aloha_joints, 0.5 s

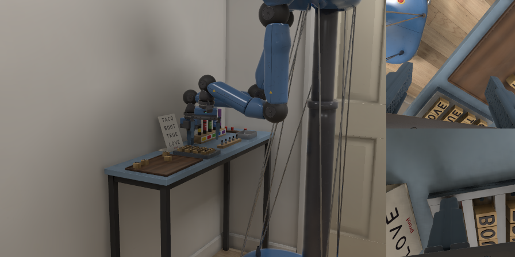R joints -11 10 83 0 -94 -63, 490 -135 40, 0 0 -100, -96 28 0, 0. L joints -19 -9 121 0 -110 -61, 362 118 131, 5 -2 -100, 98 17 5, 94. Torso joints 765. Base. Camera -67 2035 531, 24 -95 -18, -97 -24 0
[-0.331, -0.151, 2.117, -0.001, -1.917, -1.069, 1.00, -0.191, 0.177, 1.457, 0.002, -1.633, -1.095, 0.00, 0.765, 0.000, 0.000, 0.000]

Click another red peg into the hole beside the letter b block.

[-0.333, -0.149, 2.118, -0.002, -1.920, -1.068, 1.00, -0.134, 0.109, 1.638, 0.004, -1.736, -1.143, 0.26, 0.765, 0.001, 0.000, 0.000]
